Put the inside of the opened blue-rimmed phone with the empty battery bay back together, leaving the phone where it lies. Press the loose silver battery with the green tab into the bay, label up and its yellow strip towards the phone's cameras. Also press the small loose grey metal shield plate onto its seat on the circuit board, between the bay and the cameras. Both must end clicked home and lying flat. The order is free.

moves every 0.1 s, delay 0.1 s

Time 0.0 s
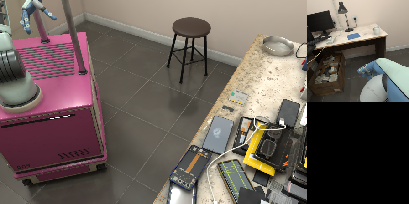C543 R398605463552567447421515441081t513490603i518589604m503590605r489590602l476588586e309590562

hold
Rm500499500
Ri498500500m500484499r500491501l500498501
Ri496500500m500463488r500464495l502480506
Ri496500500m501452468r502446473l505455497
Ri497500500m502463463r502455456l506448474
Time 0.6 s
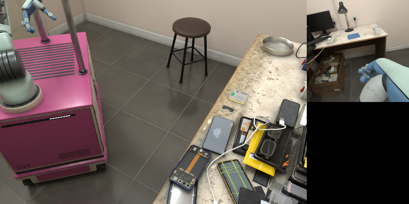C543 R398605463552567447421515441074t513490603i515589604m503564600r489568602l477577590e309590562

Rm502482472l504465460
hold
Rm500498494l500499486
Rm500500496r500500498l501500498
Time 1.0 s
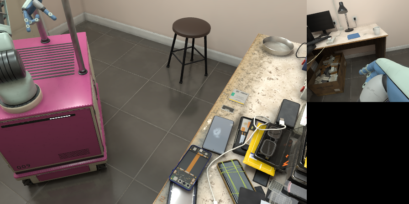C543 R398605463552567447421515441060t513490603i513589604m505536566r491533560l482532553e309590562

Rr500500498l501500498e494494493
Rm500501498l500501498e485484481
Rr500500498e480478473
Re481477471
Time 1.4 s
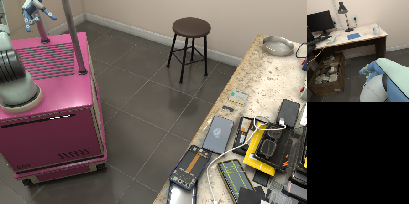C543 R398605463553567447421515440061t513489603i513589604m505537563r491533558l482533551e306587558

Re482477469
Rr500500499e484478468
Re486479467
R504500497500499500500t500507501i500493501e492480471
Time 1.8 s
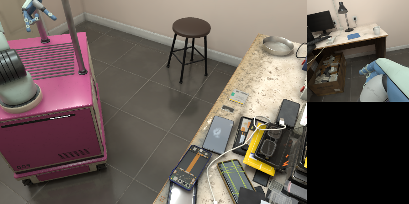C543 R398605463552567447421515440061t513489603i513589604m505537562r491533556l482533550e298577544

R511500488500497501500t500510499i499489497e504482479
R521501480499493502500t500510497i500492498e515481483
R532502475499490502500t500506496i500494494e523477481
R541504473498488503500t500506498i500498500e531472476
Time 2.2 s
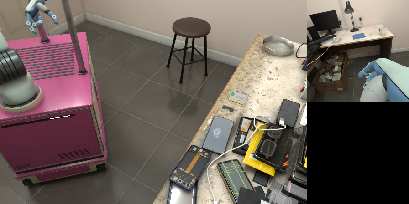C543 R405605456555568451426513435045t513500602i513578602m505537562r491533556l482533550e299568534

R549506473498485504500t500513500i500486499m500500498r500500498l501500498
R554508476498483504500t500501497i500500498m500499500r500501499l501500500
R557510479498482504500t500506500i500493499m500500499r500501499l500500499e542473465
R557510483498483504500t501511499i501490498m500500498r500500498l500500498e542476461
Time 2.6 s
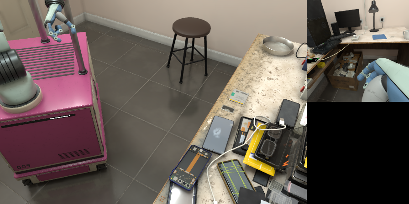C543 R427609445560570463442507419034t513507600i513571600m505536562r491534555l482533550e315555521

R559511485497482504500t500497499i500503499m500500501r500500501l500500501e544478457
R559512487497482503500t500493497i500508498r500500501l500500501e543481453
R558512489498483503500i499511499m500500502
R558512491498483504500
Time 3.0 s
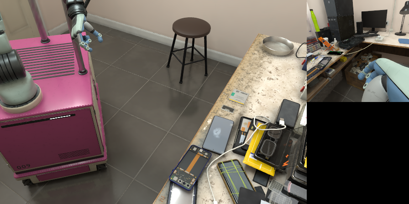C543 R453614439564573477465501406036t513506599i513573599m505536562r492534555l482533550e334545502

R556512493498483504500t499498500
R555512493498483503500e541499411
R557514493498483503500e545508413
R559515495498483504500
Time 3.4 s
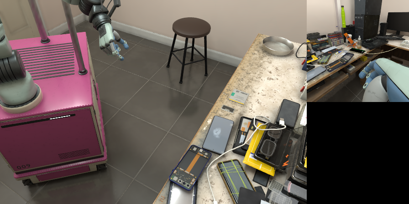C543 R478620436563577491490497401041t512503598i512576599m505537562r492534556l482533550e353542468

R559516496498483504500
R559516496498483503500
R559516497498482503500
R559517498498482504500e547533460
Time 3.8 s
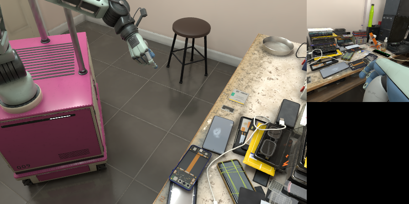C543 R505628435558581505516495401041t512503598i512576599m505537562r492534556l482533550e375551439

R558517499498483504500e547536464
R559517499498483504500e547539470
R557517500498483503500e545540477
R557519500498482503500e545544481
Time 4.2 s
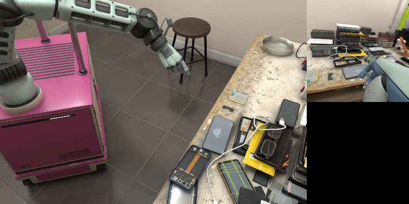C543 R531636435549586517542494409041t512503598i512576599m505537562r492534556l482533550e396567424

R557519500498482503500e545547485
R558520501498483504500e547553489
R556521502498483504500e548557495
R556523503498483503500e548561503
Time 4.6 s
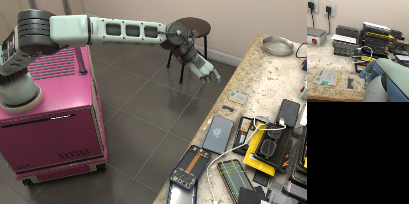C543 R556646436537589526565495424041t512503598i512576599m505537562r492534556l482533550e417588417

R555524503498483503500e549565513
R551526503498483503500e548567525
R542527503499486502500e542561534
R531525504499491501500e533550538
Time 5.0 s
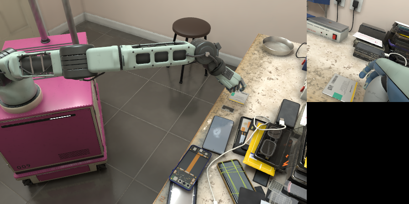C543 R580658437524592532582498443041t512503598i512576599m505537562r492534556l482533550e439617423

R520521503499496500500
R510516502
R504506501
hold
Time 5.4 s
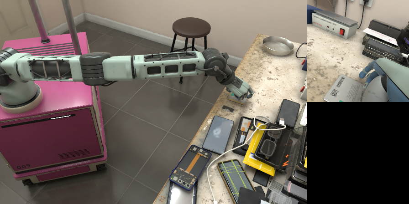C543 R587667438521592533585498448041t512503598i512576599m505537562r492534556l482533550e449634436

R499498501500500500500
hold
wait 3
R499497500
R498496500
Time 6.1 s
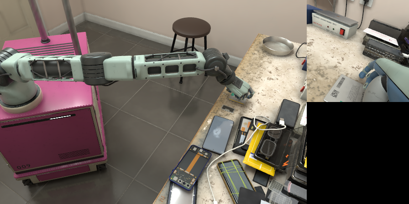C543 R588667439521592533585498448041t512503598i512576599m505537562r492534556l482533550e450634437

R498496501
hold
hold
hold
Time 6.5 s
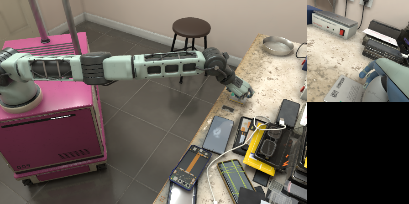C543 R587667439521592533585498448041t512503598i512576599m505537562r492534556l482533550e449634436

R500499501
R500501502
R500504504
R501505503
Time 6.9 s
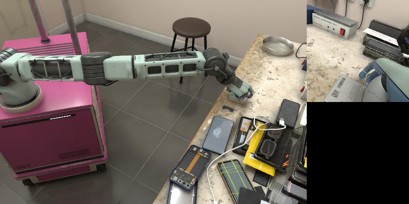C543 R588667439521592533585499448041t512503598i512576599m505537562r492534556l482533550e450634437

R501506504
R501506503
R500505502
R499504501
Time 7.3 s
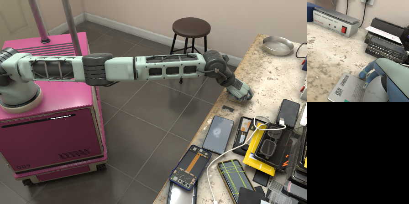C543 R589671440521592533585499448041t512503598i512576599m505537562r492534556l482533550e450636438

R499503501
hold
hold
hold
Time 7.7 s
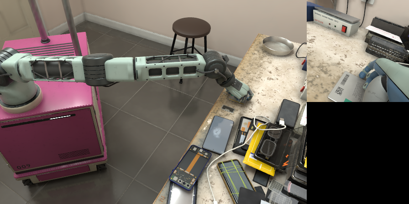C543 R588671440521592533586499448040t513503598i512576599m505537562r492534556l482533550e450636438

R500502501500500500500t499503496i500497496
R500503501500500501500t500504500i501495500m500500499r500500499
Rt500506500i501494500m500500498r500500498l501500498
Ri501494501m500500497
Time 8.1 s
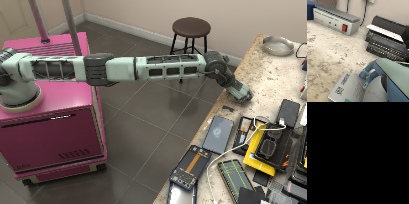C543 R589672440520592533586500448038t513504596i513574597m505537562r492534555l482533550e451637439

Rt499507499i500495499r500500498
Ri500494499m500500497r500500498l500500498
Rt499508499i500494499r500500498
hold
Rt499509499i500493499m500500498r500501498l500501498
Rt500510499i501492499m500500498
R499501501t500511499i501491499m500500498r500501498
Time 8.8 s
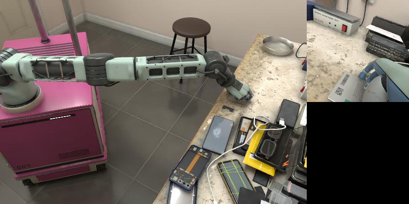C543 R589672440520592533585500448036t514505596i513572597m505537557r492534551l482534546e451637439

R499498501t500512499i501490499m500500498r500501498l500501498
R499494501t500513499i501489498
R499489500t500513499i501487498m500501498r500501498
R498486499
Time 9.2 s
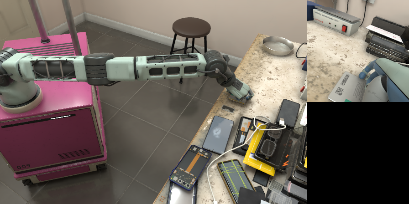C543 R589671440520592533585500448036t513506596i513572597m505537555r492535549l482535544e451637440

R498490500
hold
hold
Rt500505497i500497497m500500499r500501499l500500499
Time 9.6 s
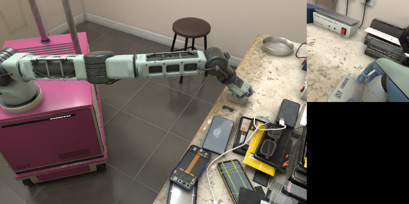C543 R588668440520592533585500448020t514516595i514560595m505538554r492536548l482535544e451636441

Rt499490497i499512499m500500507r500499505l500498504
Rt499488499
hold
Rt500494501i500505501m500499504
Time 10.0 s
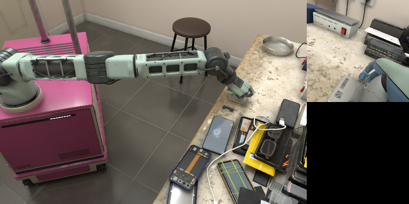C543 R588668440520592533586500448031t513509593i513570594m505537560r492535552l482533547e451636441

Rt500495505i500505505r500500502l501500501
Rl501500501
R499499501500501500500l501500501
R499500501t500499501r500500501l500500502
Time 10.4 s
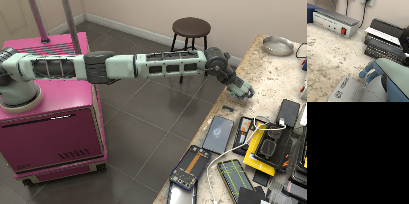C543 R588668440520592533585500448040t513503597i513576598m505536562r492534554l482533548e451636441

R499501501500501500500
R499502500500502500500r500499501
R499503500
R498504501
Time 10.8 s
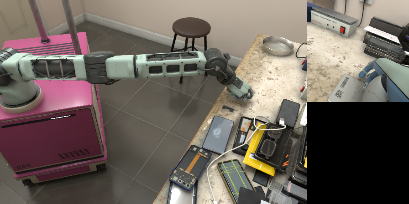C543 R589669440521592533584500446040t513503598i513576599m505536562r492534555l482533550e451636441

R498505501
R499504500500501499500
R499503500
R499502501500500500500
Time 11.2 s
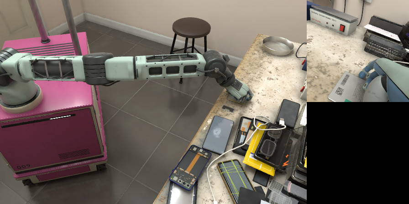C543 R588671440522592533584500445041t513503598i513576599m505536562r492534556l482533550e451636438

hold
hold
Rt499501499i500498498
Rt499503498i500497499
Rt499507500i500493500m500500499r500500499l500500499
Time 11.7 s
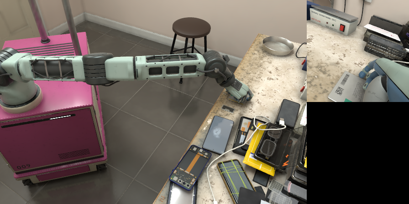C543 R588671440521592533584500446040t513503597i513576598m505536562r492534556l482533550e451636438

Ri500494500m500500498r500500498l500500498
Rt499506500m500500497
R498501500498500501500i500495499r500500498l501500498
R497500500496500502500t499507499i500494499m500500498r500500498l501501498
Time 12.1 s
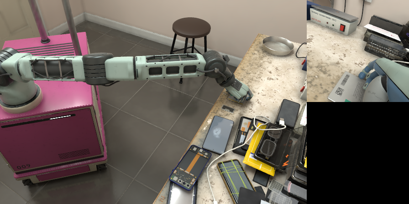C543 R588671440521592533584500446036t513505597i513573598m505536561r492534554l482533549e451636438

R494500499493500504500i500493499m500500498r500500498
R490500499490500507500t499507499i500492499m500500497r500500498l500500498
R489500500488500508500t500508500i501491499r500500498l500500498
R489500500488500508500t500509500i501490499m500500498
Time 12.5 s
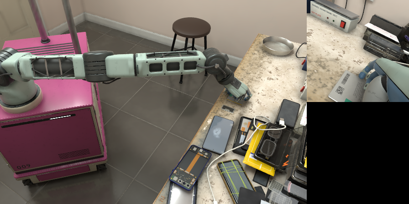C543 R586672439515596523584500446035t513507596i513573597m505536558r492534552l482534547e451634441

R490500499490500507500t500510499i501489498m500501498r500501498
R493500499492500505500
R496500500495500503500t499512499i501487498m500501498r500501498l500501499
hold
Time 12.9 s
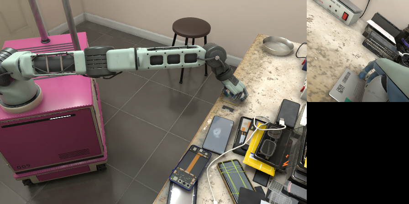C543 R582672438506599509584500446035t514507596i513573597m505537555r492534550l482534545e451632445

R498500500
hold
Ri501486498m500500499r499501499l500501499
R498497500
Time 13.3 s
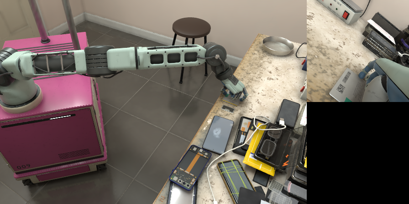C543 R582672438505600507584500446036t514507596i513573597m505538554r492535548l482535544e451632445

R498494500
R496487496
R492481490
R487478480499500500500
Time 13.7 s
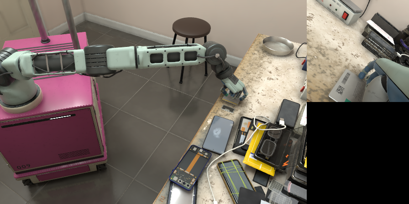C543 R581670437505600507584500446036t513506597i513572597m505538553r491535548l482535543e451630444

R482480473
R477481466499500501500e479477462
R473484462499500501500e476478460
R472487459498500500500e474479461
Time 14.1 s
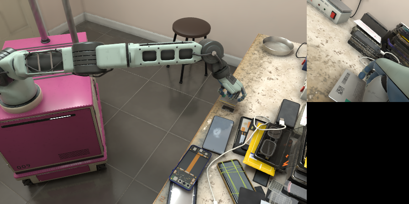C543 R574661426504600506584499446036t513506597i513572597m505538553r491535548l482535543e444620431

R472489459t501513498r500501499e473481464
R472492459499500501500e474484467
R471494458499500501500e474487469
R471495458498500500500e473488471
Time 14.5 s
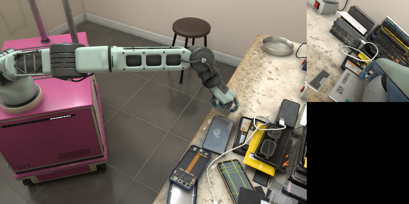C543 R562658407504600503584499446036t513506597i513572597m505538553r491536547l482535543e432612415

R471496457e474490472
R472498459499500501500e475493475
R472500458499501501500e475495476
R472502458498501500500e475496477
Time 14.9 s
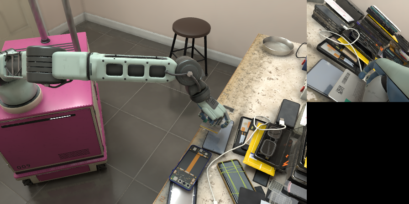C543 R549657388503600501584498445036t513506596i513572597m505538553r491536547l482535543e420607403

R471504458498500500500e475497477
R475506464e478500480
R478508467499500501500e482502483
R483510475e487503487
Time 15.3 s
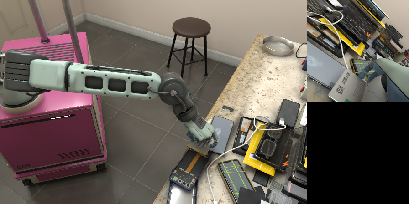C543 R538659370503600499584497445036t514506596i513572597m505538553r491536547l482535543e409606393

R488510483499500500500e490503490
R492509490
R496507496
R498504498
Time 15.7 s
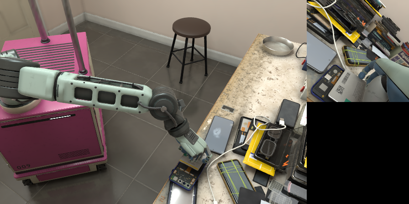C543 R532664361502600498584497445036t514506596i513572597m505538553r491536547l482535543e405607388

hold
R499500501
R499499501
hold
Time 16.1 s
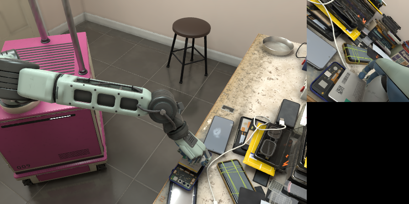C543 R532666361502600498584497445036t514506596i513572597m505538553r491536547l482535543e405608388

hold
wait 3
R500499502
hold
hold
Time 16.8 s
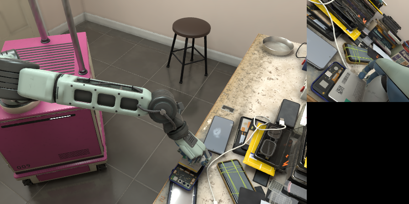C543 R532666361502600498584497445036t514506596i513572597m505538553r491536547l482535543e405608388

hold
R500500500503500498500
R500501499506500496500
R500502499505500497500
R500502500503500498500
